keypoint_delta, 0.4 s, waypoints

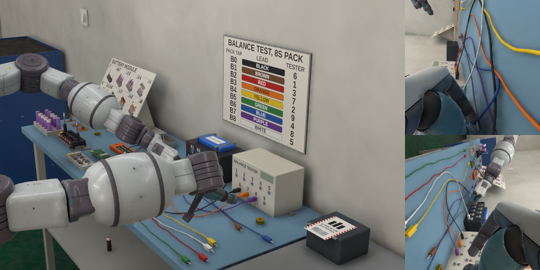R 62 613 1302, 63 62 47, -55 -8 83, 5, tips 21 40 153, 24 77 155, 9 54 93. L -46 741 1765, 72 61 32, -47 9 88, 0, tips 21 -46 153, 25 -72 155, 9 -54 85. Base. Camera 763, 0 32 95, 100 0 0

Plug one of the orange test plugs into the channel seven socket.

R498500500500498504505499496t500500500i499499499m500500500 L492470445492499512495499514t502489497i501511497m500499494 B500500500
